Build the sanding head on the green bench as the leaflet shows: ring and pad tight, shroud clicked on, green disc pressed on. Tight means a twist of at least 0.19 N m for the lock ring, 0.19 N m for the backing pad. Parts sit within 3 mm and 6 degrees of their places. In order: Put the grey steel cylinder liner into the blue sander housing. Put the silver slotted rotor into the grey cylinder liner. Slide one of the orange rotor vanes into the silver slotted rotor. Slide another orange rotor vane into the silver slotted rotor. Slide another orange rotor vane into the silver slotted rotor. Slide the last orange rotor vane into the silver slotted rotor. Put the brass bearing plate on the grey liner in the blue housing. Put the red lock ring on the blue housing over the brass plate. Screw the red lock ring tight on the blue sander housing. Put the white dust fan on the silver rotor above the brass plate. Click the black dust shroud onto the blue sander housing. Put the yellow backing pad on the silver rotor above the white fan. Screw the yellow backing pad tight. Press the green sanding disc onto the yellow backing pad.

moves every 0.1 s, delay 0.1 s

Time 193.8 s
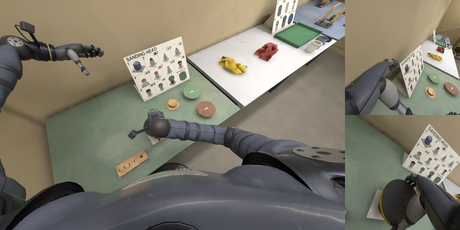C561 R475640311500600499467500594096t515470613i522621614m504620617r487616615l472613596e560617286 L411584366574566490487500401096t515528614i521379615m504378616r488378612l472382592e370564268

R500500499500477500500e520488514
R501500499499459499500
R502500500500451500500
R501500500499450501500
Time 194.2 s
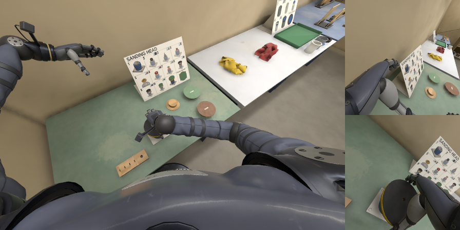C560 R475640310501600500438501579096t515473614i521621615m504622616r487622612l472616594e568612292 L411584366574566490487500401096t515528614i521379615m504378616r488378612l472382592e371564268

R501499499499450501500e523463530
R500498499499451501500
R500498500499452501500
R500499501499452501500
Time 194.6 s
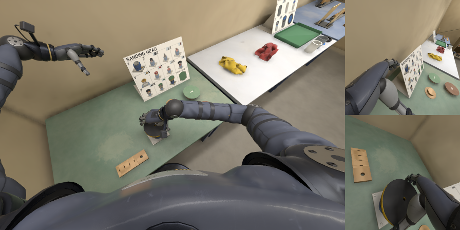C560 R475640310502600500401502515096t515473614i521621615m504622616r487622612l472616594e578597304 L411584366574566490487500401096t515528614i521379615m504378616r488378612l472382592e370564268

R501499501499451501500
R501499500499450501500
R500499499499450500500
R500499499499450500500
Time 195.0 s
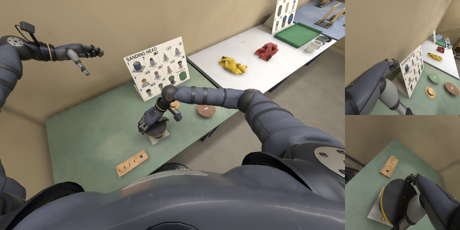C561 R475640310501600501417501445096t515473614i521621615m504622616r487622612l472616594e571587313 L411584366574566490487500401096t515528614i521379615m504378616r488378612l472382592e370564268

R500499500499450500500
R501499500499450500500
R501499500500450500500
R501499500500450499500
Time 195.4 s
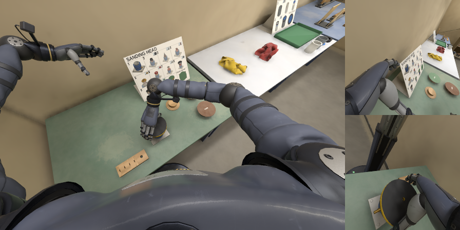C561 R476640310500600500477500403096t515473614i521621615m504622616r487622612l472616594e553584317 L411584366574566490487500401096t515528614i521379615m504378616r488378612l472382592e371564268

R501499501500450499500
R500500501500450499500e461485499
R500500500500449499500
R500499501501450499500t500503502i500495503m500496503r500496503l500496503
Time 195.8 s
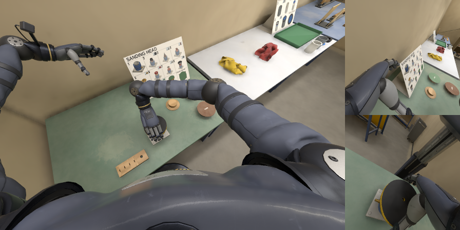C561 R476640310500600500550500413096t515473614i521621615m504622616r487622612l472616594e535579318 L411584366574566490487500401096t515528614i521379615m504378616r488378612l472382592e371564268

R500499501501450500500t500505503i500494504m500495504r500495504l500495504e477485498
R501499501500453500500i500494504m500495504r500495504l499495504
R501499501500471499500t500503502i500495503m500494503r500494504l499492505e492495499
Rt500502501i500495503m500494503r500494504l499493505
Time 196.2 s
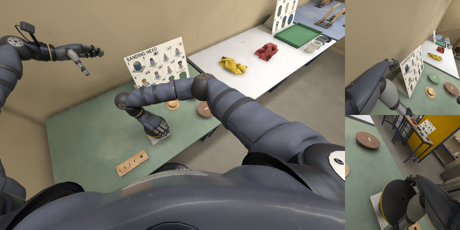C560 R476640311499600500596501471096t515476616i521615618m504617619r488618616l473608599e526573317 L411585366574566490487500401096t515528614i521379615m504378616r488378612l472382592e371564268

Rt500498499i500495503m500494503r500494503
R500500500500504500500t500497498i500501500m500496503r500494503l500496502
R500500499500521500500i500501499m500496503r500494502l500498501
R500501498500540500500m500495502r500495502
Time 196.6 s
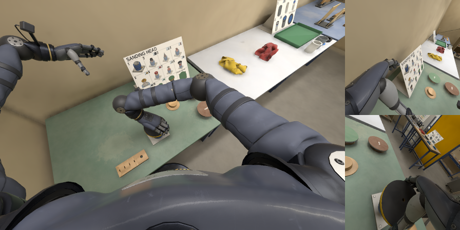C561 R476640311500600501597500477096t515475616i521613621m504610623r488610620l472600604e525573317 L411584366574566490487500401096t515528614i521379615m504378616r488378612l472382592e371564268

R500501499500548500500t500504502i500495502m500498500l500504498
R500500500501550501500t500512505i500491504m499496500
R500500500501550501500t500518507i500488505m499494501e530508505
R500501499500549500500t500517506i499488504m500492501
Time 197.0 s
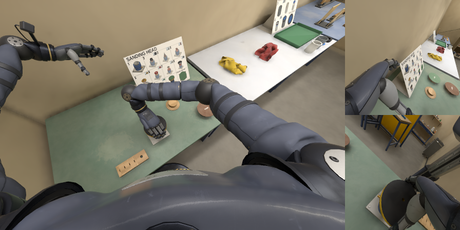C561 R476640310500600501562500421096t515478617i521611621m505610624r488606622l472602604e533580317 L411584366574566490487500401096t515528614i521379615m504378616r488378612l472382592e371564268

R500501499500549500500i499486504m500490501r500496501e538510502
R500502498500550500500t498513503
R501502498499550501500
R501502499499549501500t496513503
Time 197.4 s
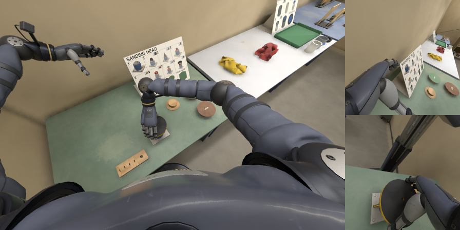C561 R475640310502600502491502400096t517481620i521612621m504611624r487605622l472603603e549583317 L411584366574566490487500401096t515528614i521379615m504378616r488378612l472382592e371564268

R500502499500549501500e544509491
R499502499500550501500t496512503m501489502r501496501
R500502499500550501500
R500502499500549501500t495511502
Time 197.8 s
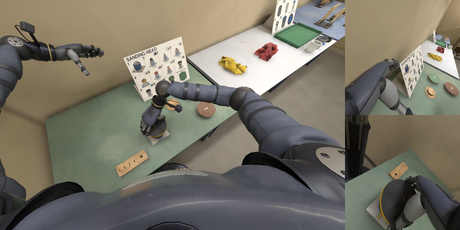C560 R475640310502600501425502434096t517481620i521611621m504611623r487605622l472603603e567588314 L411584366574566490487500401096t515528614i521379615m504378616r488378612l472382592e370564268

R499503499500548501500
R499503500500547501500
R500502500501548500500
R499502500501549500500e496535472
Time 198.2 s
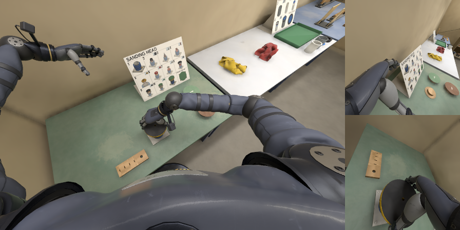C560 R475640310501600499400501502096t515481619i521611621m505611624r488605622l472603603e578593307 L411584366574566490487500401096t515528614i521379615m504378616r488378612l472382592e370564268

R499503500501549500500
R500502501502550500500t497509503i500489504m500491502r500497501
R500502501502550500500t499503501i500496502m500497501r500499500
R500502501501548499500t500500499i500501500m500501500r500501500
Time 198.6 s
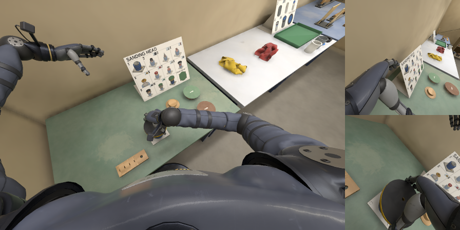C560 R475640311500600499428501569096t514480619i521611621m505611624r488605622l472603603e572608295 L411584366574566490487500401096t515528614i521379615m504378616r488378612l472382592e370564268

R500502500501531499500t501499499i500502498m500502498r500502499l500502499
Rt500498498i500503497m500503497r500504499l500503498
R501501500501502499500t501497498i500504497m500504497r500504498l500504497
Rt501493495i499508495m500510493r500511493l500514489
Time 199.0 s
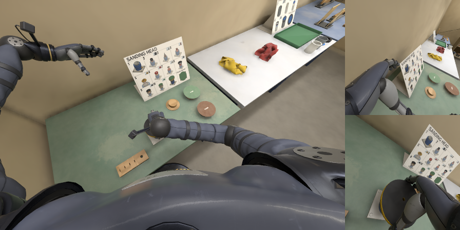C560 R475640311499600499467501594096t514478618i522613619m505613622r487608621l472604602e562616288 L411585366574566490487500401096t515528614i521379615m504378616r488378612l472382592e371564268

Rt501493494i499506496m499508494l499514489
Rt500497497m499505496r500509494
Rt500501500r500506496
R499499500
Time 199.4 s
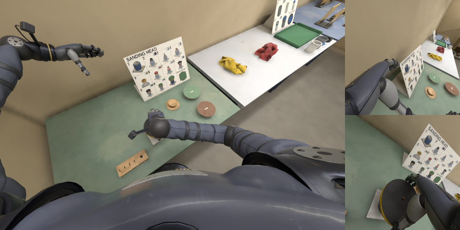C560 R475641311500600500468500595096t515470612i521621615m504622616r487618614l472616593e561616287 L411584366574566490487500401096t515528614i521379615m504378616r488378612l472382592e371564268

R499499500t500501501
hold
hold
R499500499500479500500e519488514
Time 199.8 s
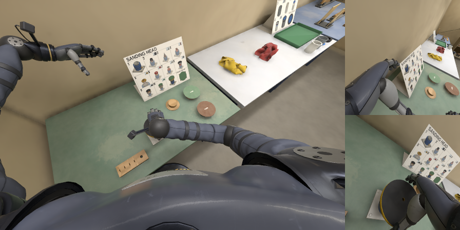C561 R475640311500600500468500595096t515472614i521621614m504622616r487622612l472617593e560616287 L411585366574566490487500401096t515528614i521379615m504378616r488378612l472382592e371564268

R499500499500457500500
R502500500500450500500
R502500499499450501500
R501499499499450501500
